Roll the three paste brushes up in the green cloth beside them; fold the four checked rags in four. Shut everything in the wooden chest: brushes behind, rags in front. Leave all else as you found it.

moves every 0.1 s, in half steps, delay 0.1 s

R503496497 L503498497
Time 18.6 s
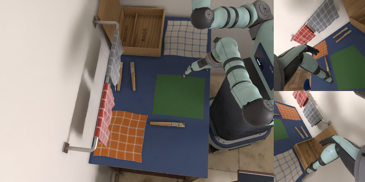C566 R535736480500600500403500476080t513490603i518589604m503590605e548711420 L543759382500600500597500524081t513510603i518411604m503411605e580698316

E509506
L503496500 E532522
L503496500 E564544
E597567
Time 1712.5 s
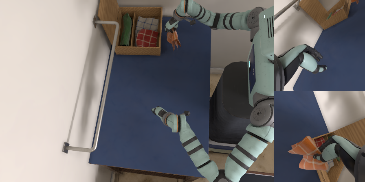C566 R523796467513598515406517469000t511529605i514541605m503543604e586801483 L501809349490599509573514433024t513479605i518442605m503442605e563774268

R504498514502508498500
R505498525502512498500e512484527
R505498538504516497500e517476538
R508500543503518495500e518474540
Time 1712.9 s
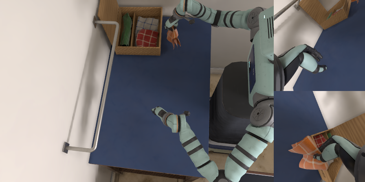C566 R523797472517597516404520478000t511529605i514541605m503543604e589798489 L501809349490599509573514433024t513479605i518442605m503442605e563773268

R508500545503520495500e520472540
R506498546503520495500e519470538
R506498546503520495500e519468536
R508500547503522495500e519470534
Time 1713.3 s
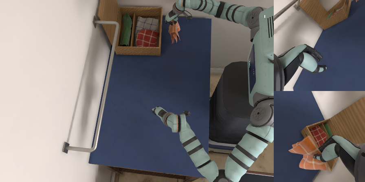C566 R524797482523596515403524494000t511529605i514541605m503543604e593791498 L501809349490599509573514433024t513479605i518442605m503442605e563773268

R508500547503520495500
R504500544503518495500
R501502540503516495500
R497508537501512496500
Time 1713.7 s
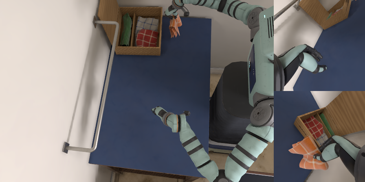C566 R525799494529595513404528509000t511529605i514541605m503543604e596787502 L501809349490599509573514433024t513479605i518442605m503442605e563774268

R490512534499508496500
R486514528498504498500
R483514524498502498500
R479512521495502497500e475508481
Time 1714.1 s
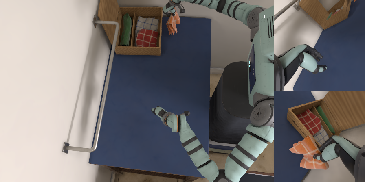C566 R522802499532594511405531512000t511529605i514541605m503543604e594788500 L501809349490599509573514433024t513479605i518442605m503442605e563774268

R474512518495502497500
R470508516497502496500
R468506514497500496500
R467506512496500499500
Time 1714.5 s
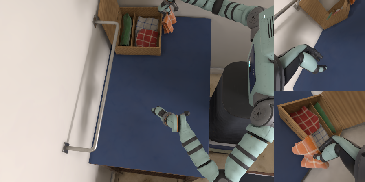C566 R515805503535593507407535511000t511529605i514541605m503543604e587787497 L501809349490599509573514433024t513479605i518442605m503442605e563773268

R469506512496502499500
R469506512496502499500
R467506511498502498500
R467504509498500498500
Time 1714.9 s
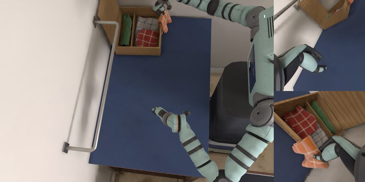C566 R507807506538593502408537512000t511529605i514541605m503543604e580784493 L501809349490599509573514433024t513479605i518442605m503442605e563773268

R469502506498500500500
R468502504
R470504502500502502500
R470504502498502502500
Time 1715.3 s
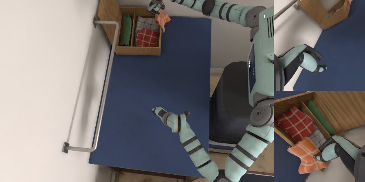C566 R500809507538592501408538512000t511529605i514541605m503543604e573780490 L501809349490599509573514433024t513479605i518442605m503442605e563773268

R470504504
R470504504
R472504504499500504500
R474506502
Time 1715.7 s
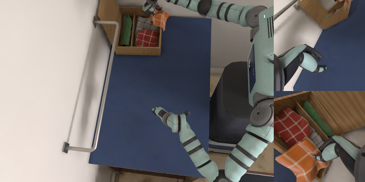C566 R493811508538593499408537511000t511529605i514541605m503543604e567774487 L501809349490599509573514433024t513479605i518442605m503442605e563773268

R478508501501500506500
R480510501
R480512503501500506500
R482512502503500508500
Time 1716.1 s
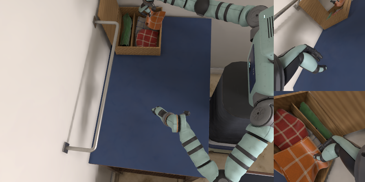C566 R487814509535594499407535511000t511529605i514541605m503543604e563770484 L501809349490599509573514433024t513479605i518442605m503442605e563773268

R482510502503500508500
R484512502501500506500
R484510500501500506500
R490504499
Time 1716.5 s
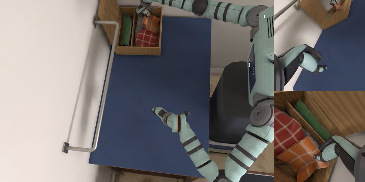C566 R482817509531595500405530511000t511529605i514541605m503543604e559766481 L501809349490599509573514433024t513479605i518442605m503442605e563773268

R496500501
R502498498500500502500
R504496497
hold
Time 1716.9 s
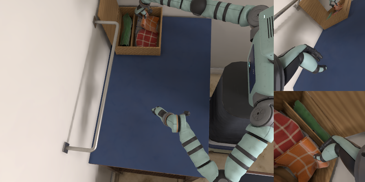C566 R481818510530596500405529511000t511529605i514541605m503543604e557764480 L501809349490599509573514433024t513479605i518442605m503442605e563773268

R506496497
hold
hold
hold
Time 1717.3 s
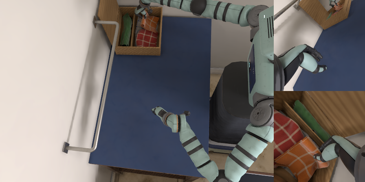C566 R481818509530596500405529511000t511529605i514541605m503543604e558764480 L501809349490599509573514433024t513479605i518442605m503442605e563773268

hold
R504498497500500502500
R502502498501500504500
R502506498501500506500
R500510498501500508500
R498514498501500510500
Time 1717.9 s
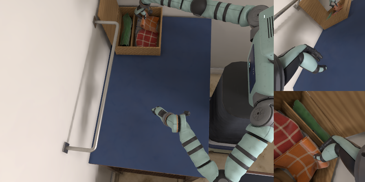C566 R480820510526596500404526512000t511529605i514541605m503543604e559767480 L501809349490599509573514433024t513479605i518442605m503442605e563773268

R498512498501500510500
R500512498501500510500
R500510498501500510500
R500508498501500510500
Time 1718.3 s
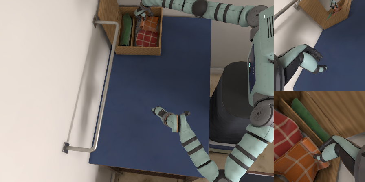C566 R479823510519598501403519512000t511529605i514541605m503543604e562772482 L501809349490599509573514433024t513479605i518442605m503442605e563773268

R500508498502500512500
R502508500499500510500
R502506500499500510500
R502504498
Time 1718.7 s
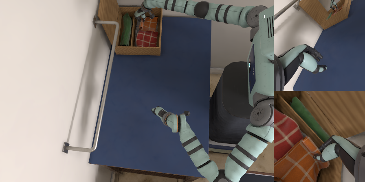C566 R478826510512599502401512512000t511529605i514541605m503543604e565777483 L501809349490599509573514433024t513479605i518442605m503442605e563773268

R502500498501500504500
hold
hold
hold
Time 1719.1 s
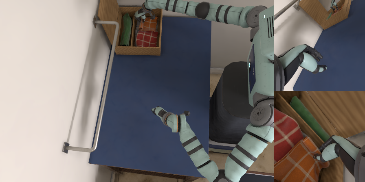C566 R477827510509600502401509512000t511529605i514541605m503543604e566778483 L501809349490599509573514433024t513479605i518442605m503442605e563773268

hold
hold
R504496497
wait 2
R504494497500500502500t503517494i502490496
Rt503512496i503495498m500500499
R504496499501500504500t502503499i502506501m500507501
R502496500501500506500t501496500i501513501m500510501
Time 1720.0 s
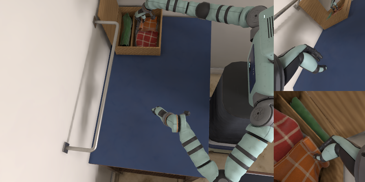C566 R477826509508600503401508512001t512530605i517542605m503544604e567779484 L501809349490599509573514433024t513479605i518442605m503442605e563773268

R502496500501500506500t500494500i500513500m500510501
R502494500501500504500
R502492498501500504500t500497500i500503499m500502500
R500490498
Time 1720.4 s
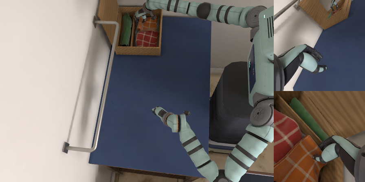C566 R477826509505600503401504512017t512525604i518555605m503554605e568781485 L501809349490599509573514433024t513479605i518442605m503442605e563773268

R500490500500500502500
R500490500500500502500
R500490500
R498488500500500502500
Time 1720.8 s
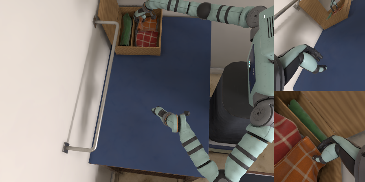C566 R476825510503600503401503512017t513524604i517554605m503554605e568780485 L501809349490599509573514433024t513479605i518442605m503442605e563773268

R498486498
R498488498500500502500
R498488500
R498488500500500502500
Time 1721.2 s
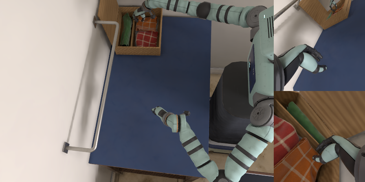C566 R475822510502600503401501512017t513524604i517554605m503554605e567779484 L501809349490599509573514433024t513479605i518442605m503442605e563773268

R498486500
R498486500500500502500
R498486498
R498484498
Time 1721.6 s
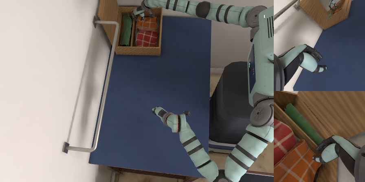C566 R474821510501600503401500512017t513524604i517554605m503554605e566778484 L501809349490599509573514433024t513479605i518442605m503442605e563773268

R500484498
R500484500
R502484500
R504482497
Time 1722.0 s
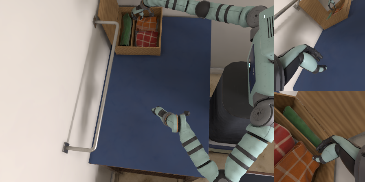C566 R473818510501600503401500512017t513524604i517554605m503554605e565776484 L501809349490599509573514433024t513479605i518442605m503442605e563773268

R505480495
R507476495500500498500
R509476493
R509476491
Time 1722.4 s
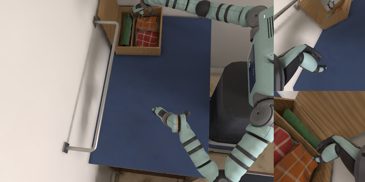C566 R473814509501600503401501512017t513524604i517554605m503554605e566776485 L501809349490599509573514433024t513479605i518442605m503442605e563773268

R511476488500500498500
R512476484
R513474478500500498500
R515474474502500498500
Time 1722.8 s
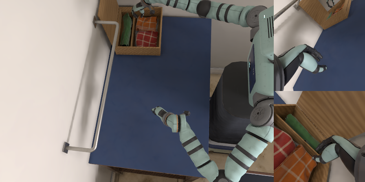C566 R475809506503600504401502512017t513524604i517554605m503554605e568778486 L501809349490599509573514433024t513479605i518442605m503442605e563773268

R514474472502500498500
R514474470499500496500
R514476472
R513478474500500498500
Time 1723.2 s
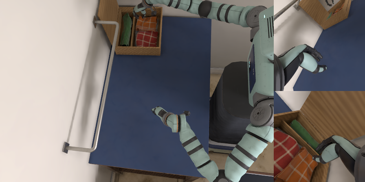C566 R478804500505600504401504512017t513524604i517554605m503554605e569780487 L501809349490599509573514433024t513479605i518442605m503442605e563773268

R509482481
R508488487500500498500
hold
hold
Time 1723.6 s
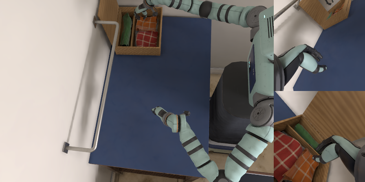C566 R480801496506600505401505512017t513524604i517554605m503554605e570780487 L501809349490599509573514433024t513479605i518442605m503442605e563773268

R502496500
hold
R502494498t500498500i500502500m500503500
R499488496501500504500
R497478494501498510500t500498500
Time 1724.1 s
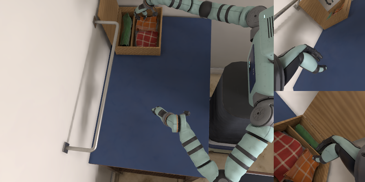C566 R479801496505600505401504512020t513523604i518555605m503556605e570780487 L501809349490599509573514433024t513479605i518442605m503442605e563773268

R493462493500498518500
R488450487501500524500
R488444484502500526500
R488440484500498530500
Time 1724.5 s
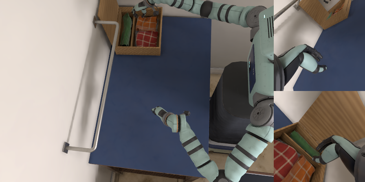C566 R476791494488599506401488512021t512522604i518556605m503557605e571781488 L501809349490599509573514433024t513479605i518442605m503442605e563773268

R486438484500498530500
R484438486502498530500
R482438484502498530500
R479440483500498528500
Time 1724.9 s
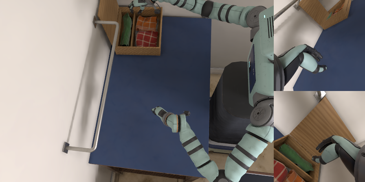C566 R471777490466594506407466510022t512522604i518556605m503557605e572781488 L501809349490599509573514433024t513479605i518442605m503442605e563773268

R477440483500498528500
R474442483502498528500
R472444484502498526500
R470442484502498526500
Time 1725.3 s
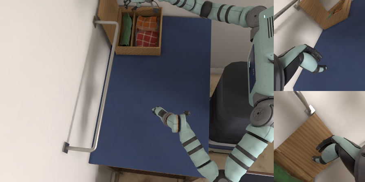C566 R464765487448585506415447508022t512522604i518556605m503557605e569780486 L501809349490599509573514433024t513479605i518442605m503442605e563773268

R469442482502498526500
R469444482502498526500
R468448486501500524500
R468452488503500522500
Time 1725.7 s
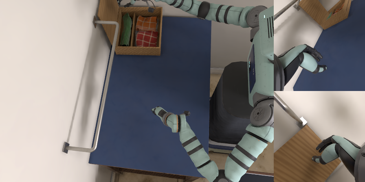C566 R456753483433574506427432507022t513522604i518556605m503557605e564777482 L501809349490599509573514433024t513479605i518442605m503442605e563773268

R466462490502498516500
R467472494502500512500
R469476496501500510500
R471480496501500508500
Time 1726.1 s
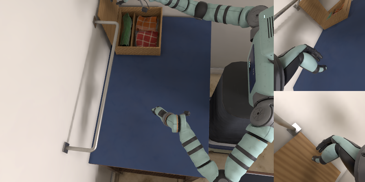C566 R447745481425566507434425505022t513522604i518556605m503557605e560771479 L501809349490599509573514433024t513479605i518442605m503442605e563773268

R480484499501500506500
R488490500501500504500
hold
R502496500
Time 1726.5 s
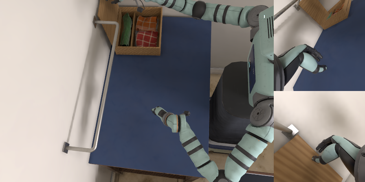C566 R444744481424565507436424505022t513522604i518556605m503557605e557768477 L501809349490599509573514433024t513479605i518442605m503442605e563773268

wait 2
R498496500
R490496501
R482498502
R476498503
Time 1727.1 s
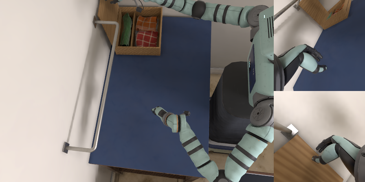C566 R442744481424565507436424505022t513522604i518556605m503557605e556766476 L501809349490599509573514433024t513479605i518442605m503442605e563773268

R476496503
R480498503
R486500502
R492502503
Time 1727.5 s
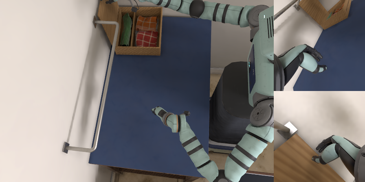C566 R436745482424565507435424505022t513522604i518556605m503557605e553760473 L501809349490599509573514433024t513479605i518442605m503442605e563773268

R496502501
R500502500
R504502499
R506502499
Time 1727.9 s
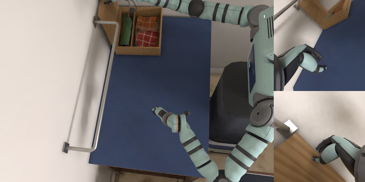C566 R435746482424565507436424505022t513522604i518556605m503557605e553759472 L501809349490599509573514433024t513479605i518442605m503442605e563773268

R504502499
hold
R504498499
hold
hold
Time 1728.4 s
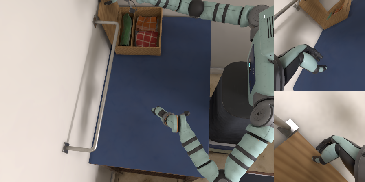C566 R435747482424565507436424505022t513522604i518556605m503557605e553759472 L501809349490599509573514433024t513479605i518442605m503442605e563773268

hold
Ri500501501
R506498501
hold
Ri500499500
hold
Ri500499499
Ri500499499
hold
R508498499i500499500
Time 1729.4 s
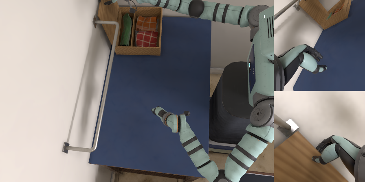C566 R435747482424565507436424505022t513522604i518557605m503557605e553760472 L501809349490599509573514433024t513479605i518442605m503442605e563773268

R512498498m500499500
R514496500
R516496500i500498500
R516498498
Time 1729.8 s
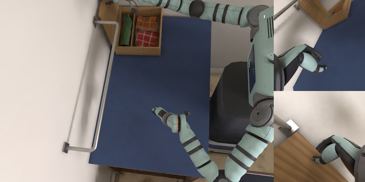C566 R437747482424565507436424505022t513522604i518557605m503557605e554762474 L501809349490599509573514433024t513479605i518442605m503442605e563773268

R516498498m501499500
R516498498
R516498498
R516498498m500498499
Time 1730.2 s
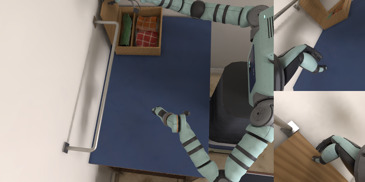C566 R440746482424565507436424505022t513522604i518557606m504557606e556766475 L501809349490599509573514433024t513479605i518442605m503442605e563773268

R516498500
R516498500i501498499
R518500498
R520500497
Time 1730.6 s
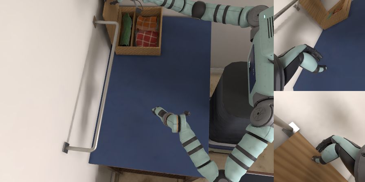C566 R443746482424564507436424505022t513522604i518556605m504557605e557769477 L501809349490599509573514433024t513479605i518442605m503442605e563773268

R518500500m500498500
R518500500
R518502498i499499500
R518502498m500497499
